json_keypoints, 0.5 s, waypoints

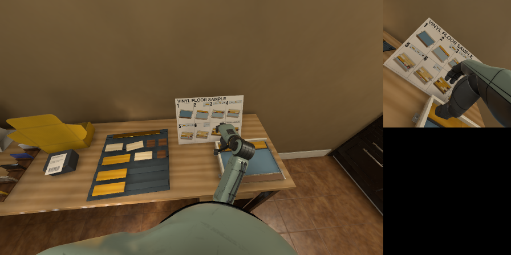R 624 70 997, 29 15 -95, 83 45 32, 78, tips 19 7 149, 31 105 150, 8 105 150, -13 48 79. Base. Head 23 49. Camera 102 30 1655, 61 26 -75, 39 -92 0
{"arm": {"points": [589.6, 52.0, 1110.0, 583.5, 47.7, 980.6, 665.1, 92.1, 1012.5], "thumb": [19.2, 7.4, 148.8], "index": [30.7, 104.7, 150.3], "middle": [8.1, 104.8, 149.7], "ring": [-13.3, 48.2, 79.2]}, "base": [0.0, 0.0, 0.000], "head": [0.398, 0.848]}

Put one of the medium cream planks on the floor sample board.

{"arm": {"points": [503.0, 225.4, 1108.8, 488.3, 217.5, 980.1, 571.5, 264.3, 1005.7], "thumb": [19.3, 6.3, 148.8], "index": [30.7, 104.8, 150.3], "middle": [8.1, 105.0, 149.8], "ring": [-13.3, 48.7, 79.0]}, "base": [0.2, 0.0, 0.000]}
